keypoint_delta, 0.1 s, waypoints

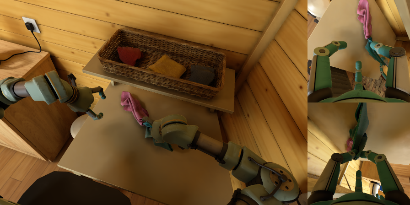R 64 682 380, -14 88 46, -92 6 -40, 45, tips 0 -9 147, 5 7 145, -63 37 147. L -185 593 435, 30 86 40, 52 -50 69, 65, tips 0 40 147, 35 -20 146, -35 -20 146. Base. Camera 874, 6 79 61, 100 -7 0

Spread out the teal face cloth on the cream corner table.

R482451490491512473520510480t500505497i498495498m500500500 L500500500502498504498502498t500500500i500500500m500500500 B500500500
